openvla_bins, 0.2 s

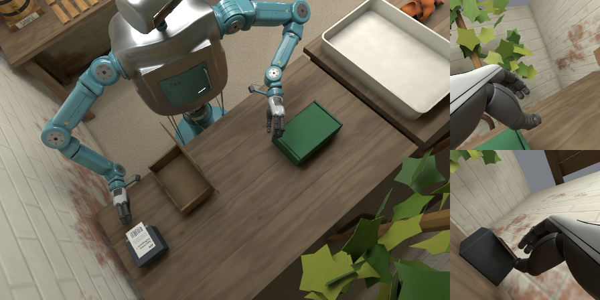R -387 284 1088, 31 95 7, 17 1 -99, 21, tips 15 29 124, 21 64 125, 4 65 125. L 185 -68 1053, -9 91 41, -26 -42 87, 45, tips 15 -17 124, 21 -76 125, 4 -77 125. Base. Camera 1927, -11 -36 -93

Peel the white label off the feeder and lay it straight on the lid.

132 133 126 128 128 128 55 128 128 128 128 128 128 128 128 128 128 128 128 128 128 128 119 128 128 128 128 128 128 128 128 128 128 128 128
